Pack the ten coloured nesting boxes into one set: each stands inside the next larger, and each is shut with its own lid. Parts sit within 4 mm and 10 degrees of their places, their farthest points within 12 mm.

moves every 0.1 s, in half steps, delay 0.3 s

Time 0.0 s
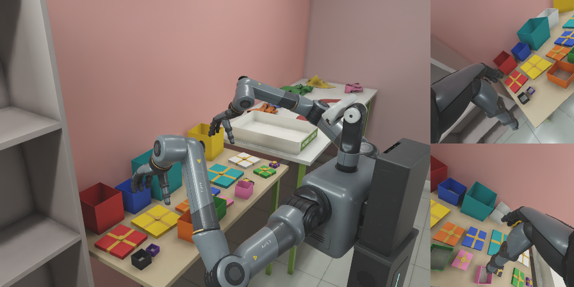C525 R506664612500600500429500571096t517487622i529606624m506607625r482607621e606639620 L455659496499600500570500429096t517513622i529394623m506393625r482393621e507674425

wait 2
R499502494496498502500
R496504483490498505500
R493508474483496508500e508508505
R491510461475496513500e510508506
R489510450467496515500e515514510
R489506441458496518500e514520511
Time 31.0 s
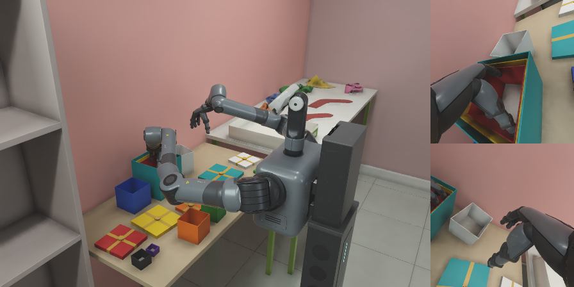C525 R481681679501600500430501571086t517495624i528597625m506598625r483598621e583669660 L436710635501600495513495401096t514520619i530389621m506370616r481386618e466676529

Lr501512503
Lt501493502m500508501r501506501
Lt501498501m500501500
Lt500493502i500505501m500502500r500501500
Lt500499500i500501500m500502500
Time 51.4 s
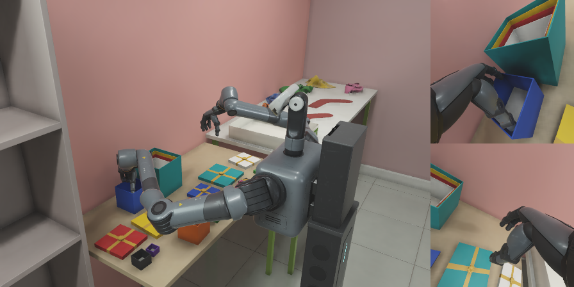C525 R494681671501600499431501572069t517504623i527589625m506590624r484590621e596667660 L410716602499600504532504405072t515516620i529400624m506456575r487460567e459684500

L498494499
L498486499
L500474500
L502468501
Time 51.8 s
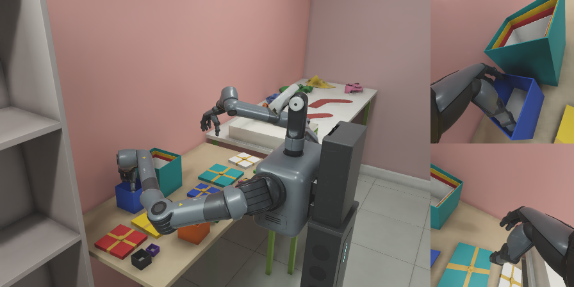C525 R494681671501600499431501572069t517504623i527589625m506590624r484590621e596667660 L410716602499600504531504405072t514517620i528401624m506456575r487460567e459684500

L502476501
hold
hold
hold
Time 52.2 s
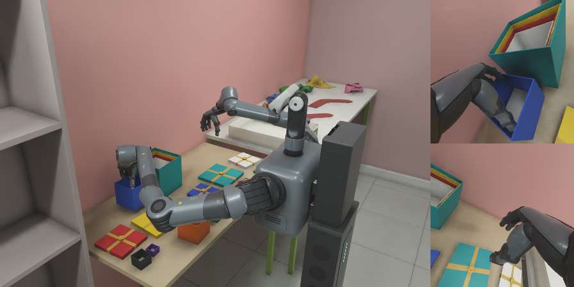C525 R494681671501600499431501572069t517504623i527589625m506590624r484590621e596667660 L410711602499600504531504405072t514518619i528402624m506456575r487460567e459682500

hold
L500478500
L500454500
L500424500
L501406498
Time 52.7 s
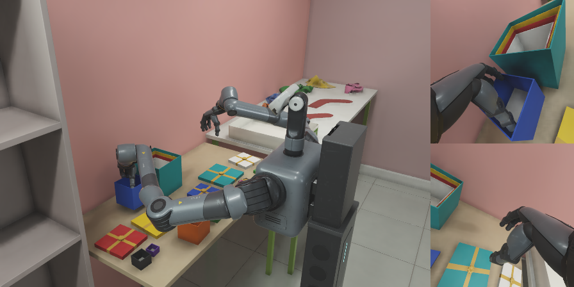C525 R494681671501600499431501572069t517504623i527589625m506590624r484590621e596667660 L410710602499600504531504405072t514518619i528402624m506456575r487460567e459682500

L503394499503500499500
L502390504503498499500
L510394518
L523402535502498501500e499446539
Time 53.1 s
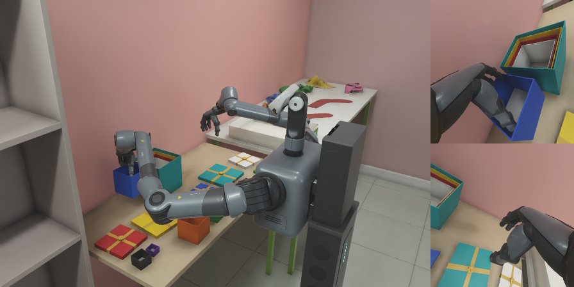C525 R494681671501600499431501572069t517504623i527589625m506590624r484590621e596667660 L410694602499600504531504405072t514518619i528402624m506456575r487460567e457676502

L535422557e504450550
L547446576e511460561
L553474589502498501500
L555494593
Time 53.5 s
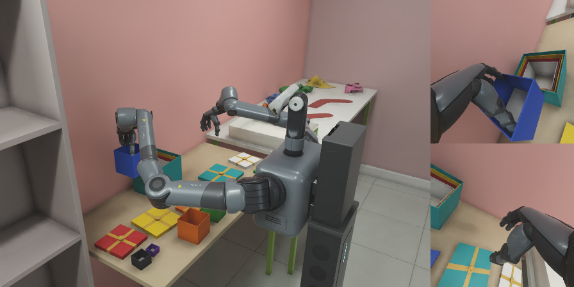C525 R494681671501600499431501572069t517504623i527589625m506590624r484590621e596667660 L413672607499600506533506406072t514518619i528402624m506456575r487460567e457665508

L553518589
L547536579503500499500
L535554557
L522562537
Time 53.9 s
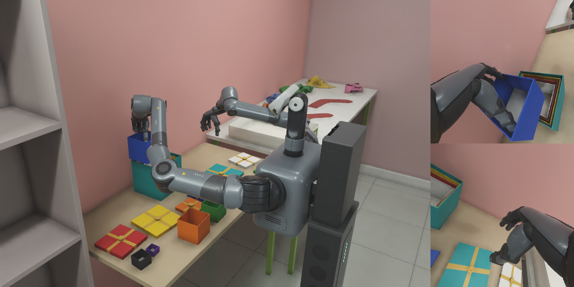C525 R494681671501600499431501572069t517504623i527589625m506590624r484590621e596667660 L425668626499600506533506406072t514518619i528402624m506456575r487460567e460659522

L510556518502500501500
L504542505
L503522499
L501506498
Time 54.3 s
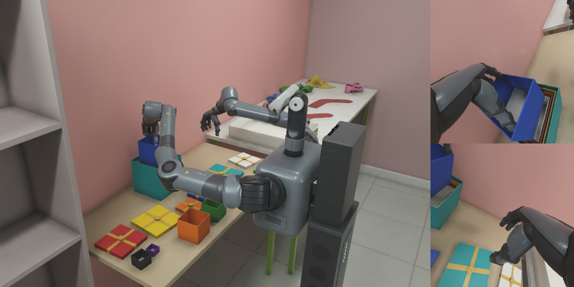C525 R494681671501600499431501572069t517504623i527589625m506590624r484590621e596667660 L431679637499600507534507406072t514518619i528402624m506456575r487460567e464663530

hold
hold
L497500501
L497504501
L499510502
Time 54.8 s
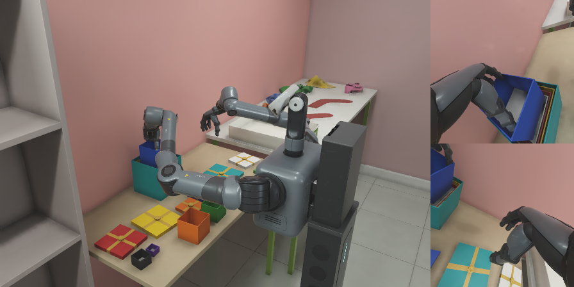C525 R494681671501600499431501572069t517504623i527589625m506590624r484590621e596667660 L432684638499600508534508406072t514518619i528402624m506456575r487460567e464667529

L500516500500498500500
L500528500
L501540498
L501558498e499524487
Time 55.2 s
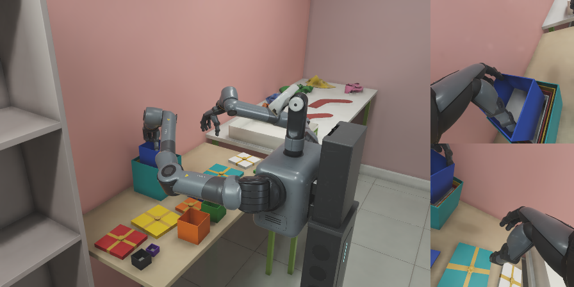C525 R494681671501600499431501572069t517504623i527589625m506590624r484590621e596667660 L431685638499600508534507406072t514518619i528402624m506456575r487460567e464667529

L500574500
L498580499
L501580498
L500562500
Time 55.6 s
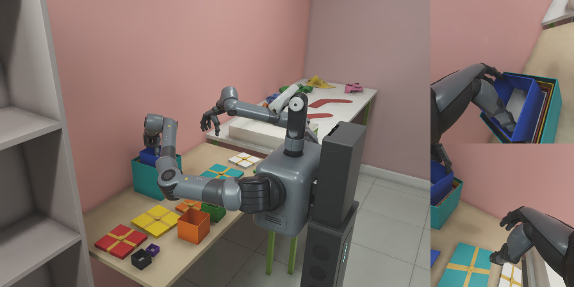C525 R494681671501600499431501572069t517504623i527589625m506590624r484590621e596667660 L431693638499600508534507406072t514518619i528402624m506456575r487460567e464671528

L502542501
L501526498
L501518498
hold
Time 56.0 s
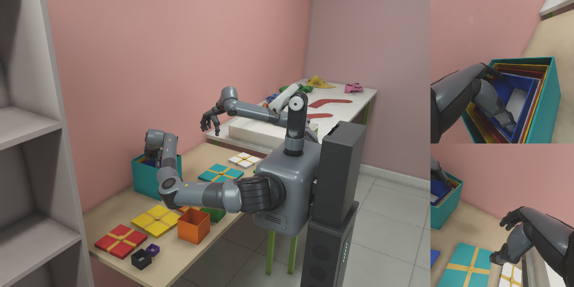C525 R494682671501600499431501572069t517504623i527589625m506590624r484590621e596667660 L431709638499600508535507406072t514518619i528402624m506456575r487460567e465679526

hold
hold
Lt500502500i499508501
Lt501496502i499513502
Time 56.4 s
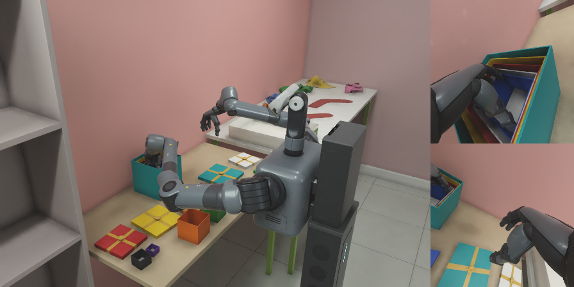C525 R494681671501600499431501572069t517504623i527589625m506590624r484590621e596667660 L431714638499600508535508407072t514518619i528402624m506456575r487460567e465681526

Li499511501
L500500500t500496502i499507501
Li500502500
hold
hold
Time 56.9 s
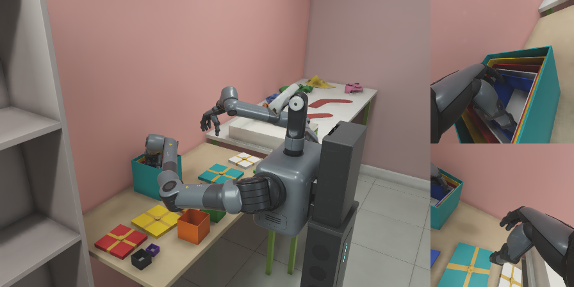C525 R494681671501600499431501572069t517504623i527589625m506590624r484590621e596667660 L431714638499600508535508407065t515516621i527413626m506456575r487460567e465681526

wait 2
Rt500499500i500501500m500499500
Rt500496501i500505501m500488498r501493499
Rt500490500i501508501m500469484r502475491
Rt500487499i501512499m500458462r503456470
Rt501488498i501507499m500470457r503461455
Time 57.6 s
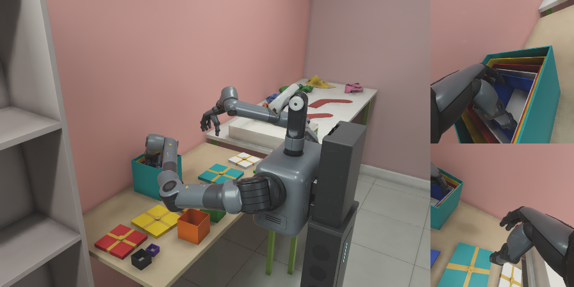C525 R494681671501600499431501572070t517503623i528590625m506589624r484590621e596667660 L431714638499600508535508407062t514514621i527415626m506456575r487460567e465681526

Ri501507498m500486470r501478458
hold
Rm500499495
Ri500501500m500500498r500500497
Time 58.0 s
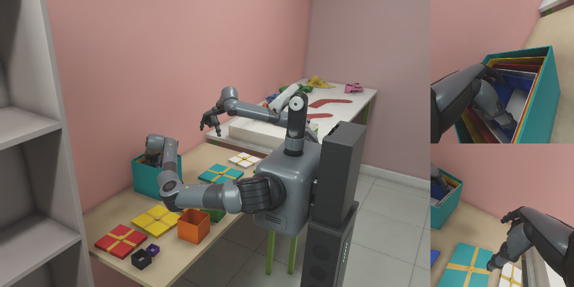C525 R494681671501600499431501572068t517489622i529602625m506545583r487543583e596667660 L431714638499600508535508407062t514514621i527415626m506456575r487460567e465681526

hold
hold
hold
hold
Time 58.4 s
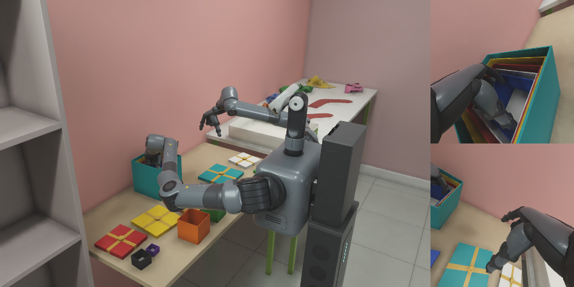C525 R494681671501600499431501572071t517487622i529606623m506544575r487540567e596667660 L431714638499600508535508407062t514514621i527415626m506456575r487460567e465681526

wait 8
R499500497t500503501 L500496500
R497502482500498500500t499512501i499494501 L500480500
R497506460500496500500t500517501i499489501 L501460498
R494512435502490501500t500514501i499489501 L498434492
R490516414502486501500t500505500i499488500 L494416482
R488518403500482500500t500504500i500496500 L488414462500498500500
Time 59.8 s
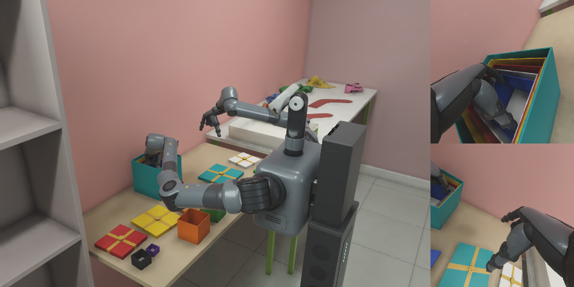C525 R494682669501600499431501572066t517491623i529603624m506544575r487540567e596667660 L431712638499600508535507407062t514514621i527415626m506456575r487460567e465680526

R488520398500480500500t500516500i499487501m500500498r500500498 L480424441500494500500e475470454
R487520395500478500500t500501500i500498500m500500499r500500499 L473440422498484499500
R487520395500474500500t500507500i499491500m500500499r500500499 L471454414498476499500
R488520398498472499500t500493500i501503499m500500501r500500501 L469470410498470496500
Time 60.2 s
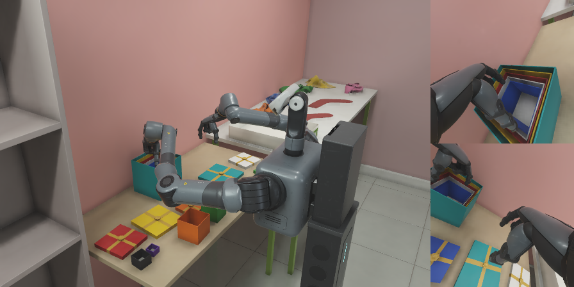C525 R492685653500600500424500565045t517504624i527589625m506544575r487540567e593670660 L430696634499600508535508407062t514514621i527415626m506456575r487460567e463675524

R488520398498472499500 L469480410498466496500
R488520398499472502500 L471488414497466498500
R488520398499470502500 L474492418497466498500
R488520398499470502500 L473492419497464498500
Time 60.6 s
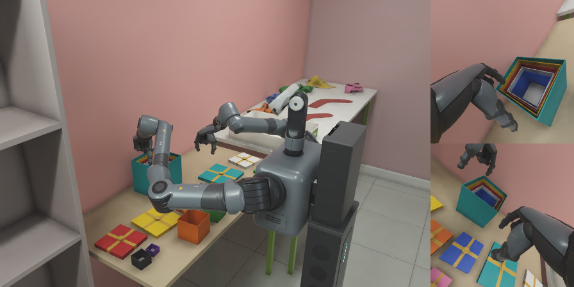C525 R489689630500600500413500550035t517511624i527582625m506544574r487540566e585674660 L424686616498600507550507413062t514514621i527415626m506456575r487460567e458672510

R488520398500470500500 L474494420497464498500
R488520398500470500500 L473492419497464498500
R488522398500470500500 L471492418497466498500e501490453
R488524398499472502500e440510475 L470492413497466498500e502486447
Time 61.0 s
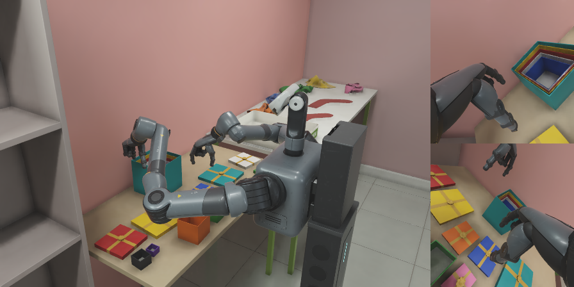C525 R486694609499600500405499530042t517506624i527587625m506544575r487540567e574679657 L417684598498600505570505429062t514514621i527415626m506456575r487460567e457673497

R488524398499472502500 L470492408497466498500
R490524399499474502500 L469490405497470498500
R489526401500476500500 L469490405497476498500
R489532404500480500500 L472492416497486498500
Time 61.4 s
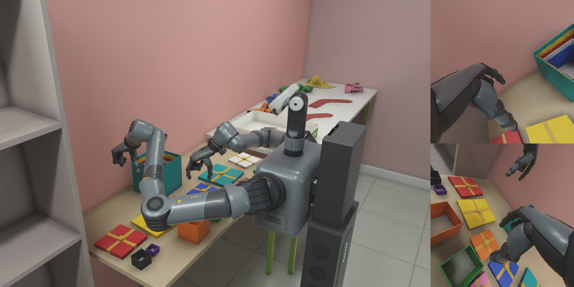C525 R483698587499600501400499509043t517506624i527587625m506544575r487540567e561682653 L411682580498600503586503450062t514514621i527415626m506456575r487460567e457672486

R490534407497482501500 L477494431498494499500
R490536421497486501500 L482494449
R493538439499490502500 L489496465
R497534460499494502500 L494498482
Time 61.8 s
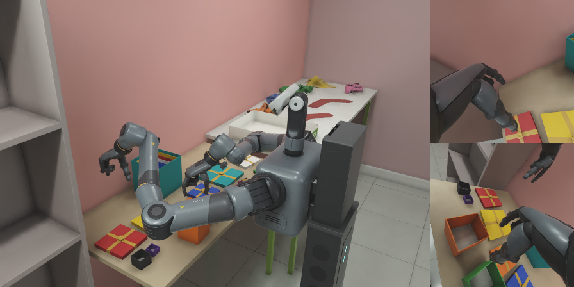C525 R481704565499600501400499491043t517506624i527587625m506544575r487540567e547684644 L404680561499600501594501466062t514514621i527415626m506456575r487460567e459670474

R499528478 L499498494
R500518493
hold
R500500500
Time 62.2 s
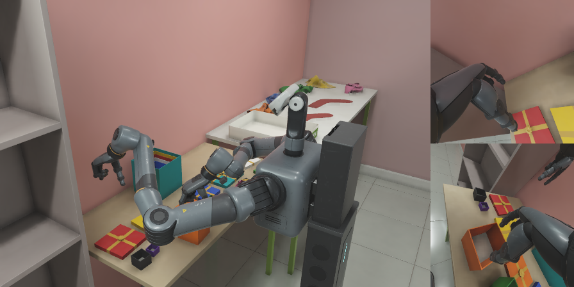C525 R479712551498600500401499483043t517506624i527587625m506544575r487540567e540688637 L402679552500600501594500466062t514514621i527415626m506456575r487460567e461670469

hold
R500500500
R502506501
R502512501
R502514501500498500500
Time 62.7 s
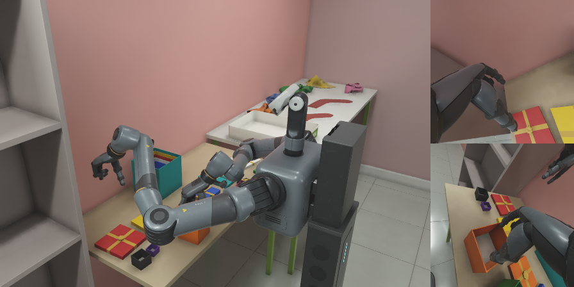C525 R479714550498600500401498483043t517506624i527587625m506544575r487540567e540689636 L402679552500600500594500466062t514514621i527415626m506456575r487460567e461669469

R499516502
R500518500
R500518500
R500512500
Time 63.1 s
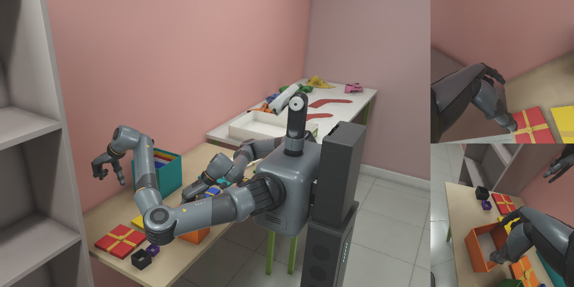C525 R479716550498600500402498483043t517506624i527587625m506544575r487540567e541690636 L402679552500600500594500466062t514514621i527415626m506456575r487460567e461669469

hold
hold
hold
Rt499492501i501507500
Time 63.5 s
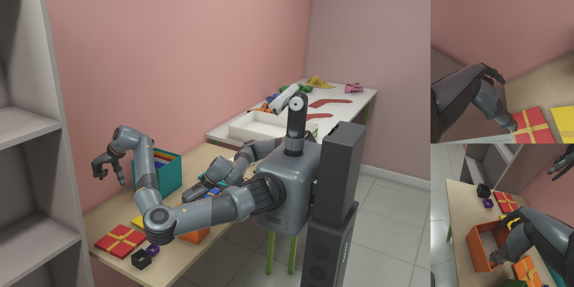C525 R479720551498600500402498482043t517506624i527587625m506544575r487540567e542691636 L402679552500600500594500466062t514514621i527415626m506456575r487460567e461669469

hold
Rt498490499
Ri500504500
Rt499496499
Rt499494499i500505500
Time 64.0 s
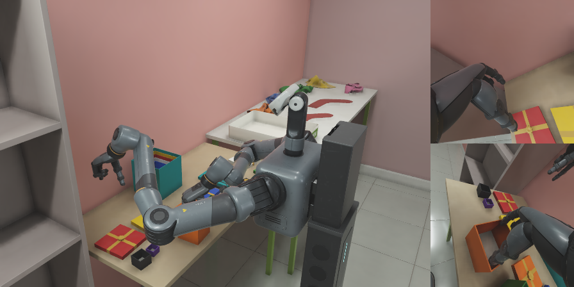C525 R479720551498600500402498482053t516498625i528593625m506544575r487540567e542691636 L402679552500600500594500466062t514514621i527415626m506456575r487460567e461669469

Rt499491498i501508499
Rt499489497i501511498
Rt498486495
Rt498485495i501509497
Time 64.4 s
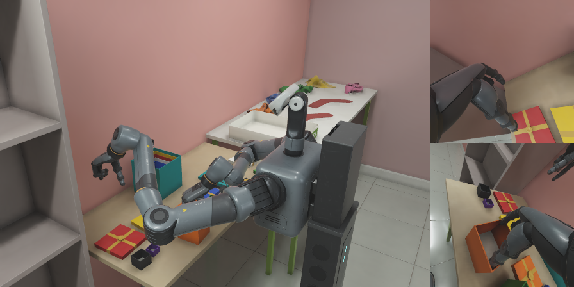C525 R479720551498600500402498482056t515496624i528593626m506544575r487540567e542691636 L402679552500600500594500466062t514514621i527415626m506456575r487460567e461669469

Rt498482494i501507498
hold
hold
hold
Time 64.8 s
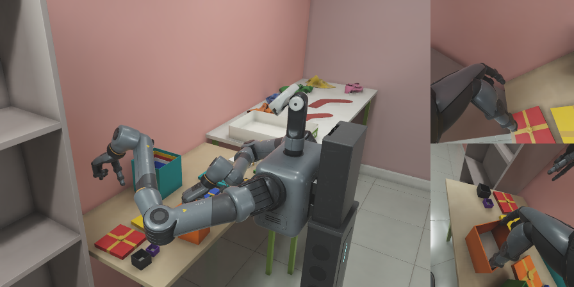C525 R479720551498600500402498482056t515495624i528592626m506544575r487540567e542691636 L402679552500600500594500466062t514514621i527415626m506456575r487460567e461669469

R502502501501500498500
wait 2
R500496500
R500488500
R500476500e490484501
R500470500e490480501
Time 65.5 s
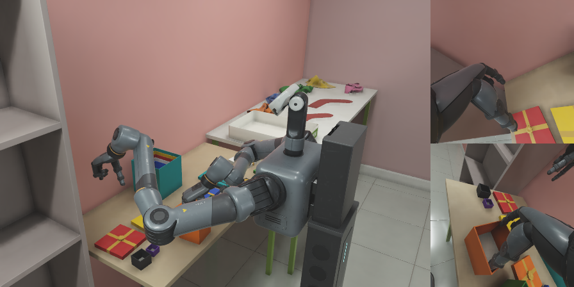C525 R479720551498600500402498482057t515493623i527590626m506544575r487540567e542691636 L402679552500600500594500466062t514514621i527415626m506456575r487460567e461669469

R500478500
hold
hold
R500498500
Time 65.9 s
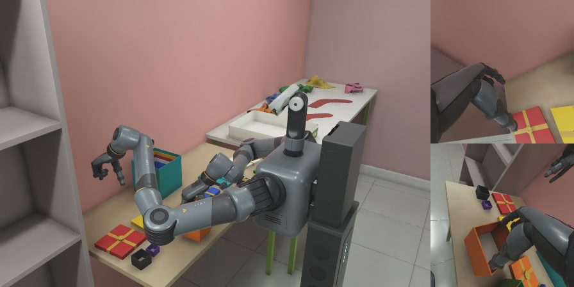C525 R479716551499600500402499482058t515492623i527589626m506544575r487540567e541689637 L402679552500600500594500466062t514514621i527415626m506456575r487460567e461669469

R500496500
R499480502
R497462508
R489442521
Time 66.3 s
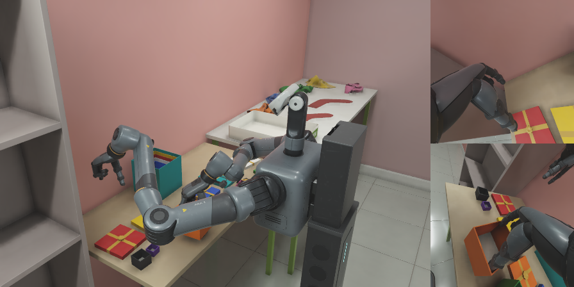C525 R479714551499600500402499482058t515492623i527589626m506544575r487540567e540688636 L402679552500600500594500466062t514514621i527415626m506456575r487460567e461669469

R479428537500502500500
R470426552
R463430564
R457438572499502502500
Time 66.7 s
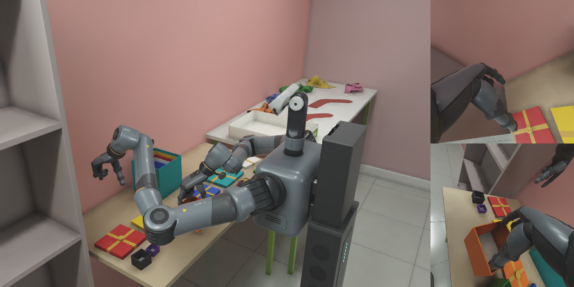C525 R477705554499600500402499482058t515492623i527589626m506544575r487540567e539685637 L402679552500600500594500466062t514514621i527415626m506456575r487460567e461669469

R457444577
R456450578
R455454580502502501500
R453458584502504501500
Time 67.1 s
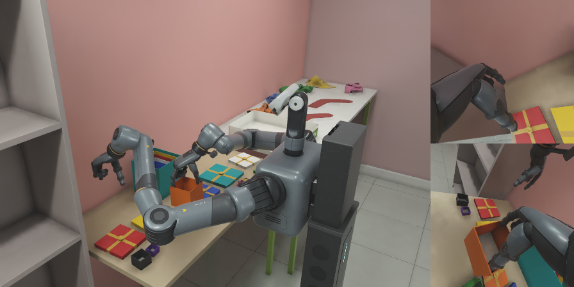C525 R469691568498600499401498484058t515492623i527589626m506544575r487540567e541679642 L402679552500600500594500466062t514514621i527415626m506456575r487460567e461669469

R453460584
R453464584499502502500
R451466585
R450470587501504503500
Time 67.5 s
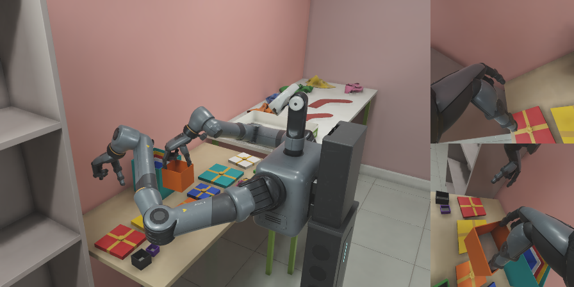C525 R459681585498600500401498485058t515492623i527589626m506544575r487540567e544674645 L402679552500600500594500466062t514514621i527415626m506456575r487460567e461669469

R450474587
R450478587e497476501
R450484587499502502500e492476497
R449496589
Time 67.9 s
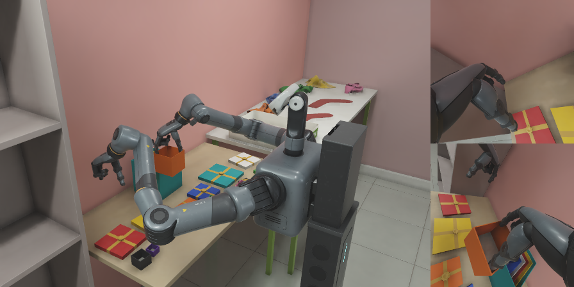C525 R449675604497600500401497487058t515492623i527589626m506544575r487540567e545669647 L402679552500600500594500466062t514514621i527415626m506456575r487460567e461669469

R450510587
R454530577502502501500
R460550567
R473562547502502501500
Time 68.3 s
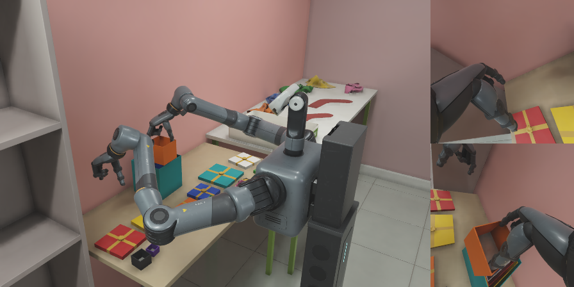C525 R438673623497600499401497488058t515492623i527589626m506544575r487540567e543665646 L402679552500600500594501466062t514514621i527415626m506456575r487460567e461669469

R486564527
R495554511
R499538502
R500518500
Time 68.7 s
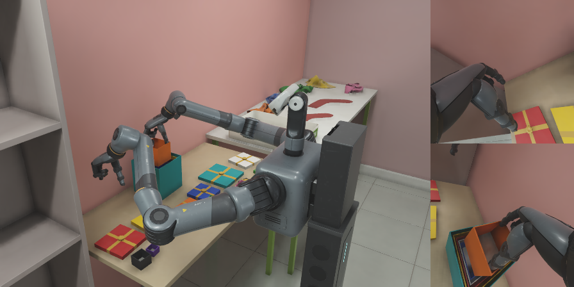C525 R431683636497600499401497489058t515492623i527589626m506544575r487540567e540666643 L401679552500600500594500466062t514514621i527415626m506456575r487460567e461669469

R500506500
hold
hold
R501498498
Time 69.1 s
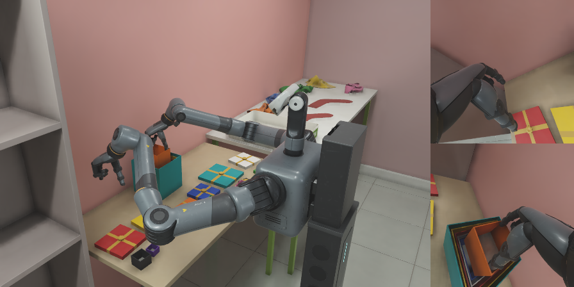C525 R430690637496600500401496489058t515492623i527589626m506544575r487540567e541671644 L402679552500600500594500466062t514514621i527415626m506456575r487460567e461669469

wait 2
R501502498
R501508498497500501500
R500516500
R500528500
R500542500
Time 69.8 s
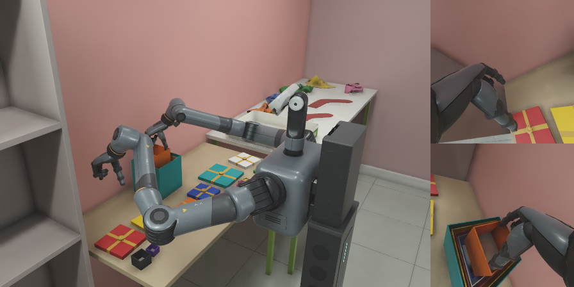C525 R430690636496600500401496489058t515492623i527589626m506544575r487540567e541671644 L402679552500600500594500466062t514514621i527415626m506456575r487460567e461669469

R503562499
R500582500e513534501
R500584500e512532500
R502566501
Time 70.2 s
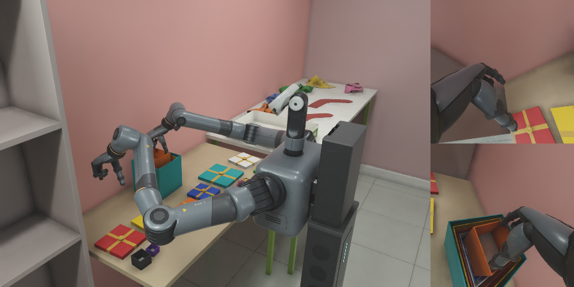C525 R430696636496600498401496489058t515492623i527589626m506544575r487540567e542674644 L402679552500600500594500466062t514514621i527415626m506456575r487460567e461669469

R501544498
R501528498
R500514500
R502506501
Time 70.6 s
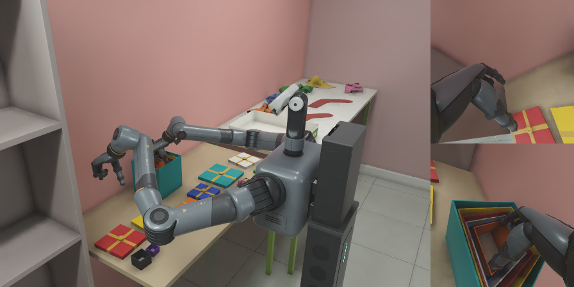C525 R431713636496600498401496489058t515492623i527589626m506544575r487540567e545681644 L402679553500600500594500466062t514514621i527415626m506456575r487460567e461670469

hold
hold
hold
hold
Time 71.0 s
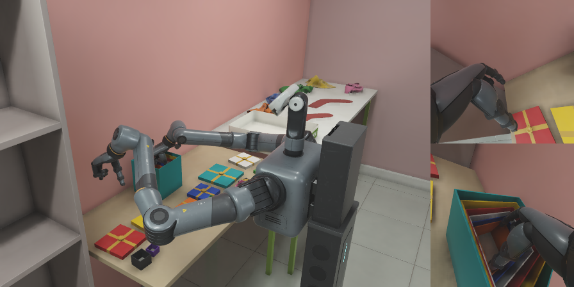C525 R431717636496600498401496489058t515492623i527589626m506544575r487540567e545683643 L402679552500600500594500466062t514514621i527415626m506456575r487460567e461670469

hold
R500498500
hold
hold
R500498500
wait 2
R500498500
R499498502
hold
R500502500
hold
